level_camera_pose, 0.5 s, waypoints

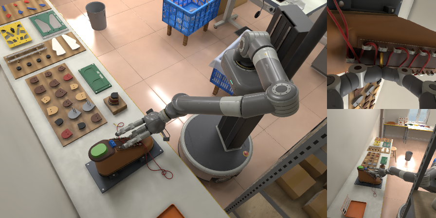R -91 995 518, -76 58 -30, -39 -77 -51, 0, tips 0 -11 159, 30 105 171, 0 8 161, -30 105 171. Base. Camera 1128, 4 82 57, 100 -5 0
R477749380424558470461423449000t500500500i500500500m500500500r500500500 B500500500

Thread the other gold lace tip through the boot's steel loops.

R479750376430565471452427452000t500503498m500494497
